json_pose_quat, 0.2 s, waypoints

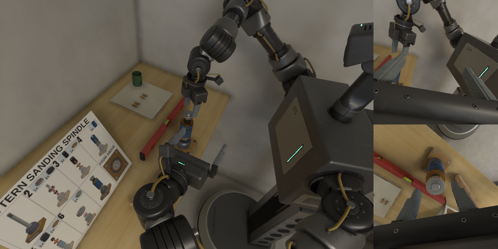R 478 -99 267, 0 0 -100, -54 84 0, 58. L 432 150 400, -37 -93 -7, -92 36 14, 110. Camera 473 477 829, 1 -66 -75, -98 -15 11
{"right": {"position": [0.478, -0.099, 0.267], "rotation": [0.001, -0.284, 0.959, -0.001], "gripper": 0.058}, "left": {"position": [0.432, 0.150, 0.400], "rotation": [0.591, 0.453, -0.573, 0.342], "gripper": 0.110}}

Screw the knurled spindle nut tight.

{"right": {"position": [0.448, -0.111, 0.308], "rotation": [0.000, -0.283, 0.959, -0.001]}, "left": {"position": [0.431, 0.149, 0.400], "rotation": [0.591, 0.453, -0.574, 0.341]}}
